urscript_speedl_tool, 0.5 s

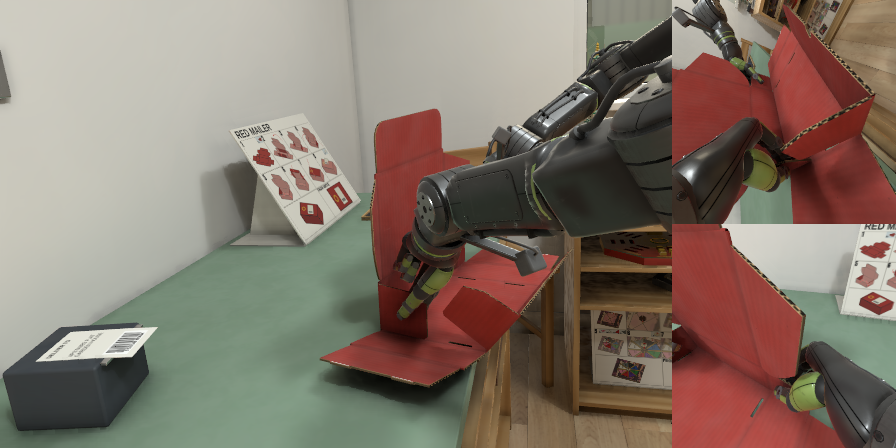R 174 305 945, -22 82 -53, -92 1 39, 0, tips 15 40 124, 23 54 124, 4 51 124, -10 40 64, -21 39 57. L 73 314 712, -46 87 18, -37 0 -93, 0, tips 7 -37 123, 22 -46 124, 5 -50 123, -10 -43 56, -22 -42 50. Base. Camera 1132, -2 25 97, 100 10 0

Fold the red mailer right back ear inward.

speedl(in_tool([0.003, 0.081, 0.007, 0.19, 0.00, -0.26]), a=5) # right
rq_move(255) # right
set_thumb([0.000, 0.002, -0.001]) # right
set_index([0.000, 0.000, 0.000]) # right
set_middle([0.000, 0.000, 0.000]) # right
set_ring([0.000, 0.000, -0.006]) # right
set_little([0.000, 0.000, -0.007]) # right
speedl(in_tool([0.000, 0.000, 0.000, 0.00, 0.00, 0.00]), a=5) # left
rq_move(254) # left
set_thumb([0.000, 0.000, 0.000]) # left
set_index([0.000, 0.002, -0.002]) # left
set_middle([-0.001, -0.002, 0.001]) # left
set_ring([0.000, 0.000, 0.000]) # left
set_little([0.000, 0.000, 0.000]) # left
set_base([0.000, 0.000, 0.000])
